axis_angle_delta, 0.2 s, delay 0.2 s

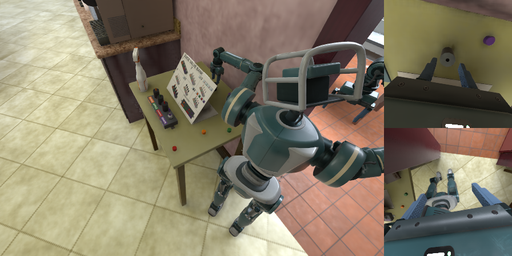R 279 -139 360, -1 0 -100, 0 -100 0, 110. L 412 583 91, 0 -1 -100, -38 -92 1, 53. Base. Camera -536 -18 907, 47 41 -78, 66 -75 1

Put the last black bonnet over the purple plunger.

right position: 0.0 0.0 0.0
left position: 0.0 0.0 -0.3; rotation: 0.24 -0.40 -0.89 0.1
base: 0.0 0.0 0.0
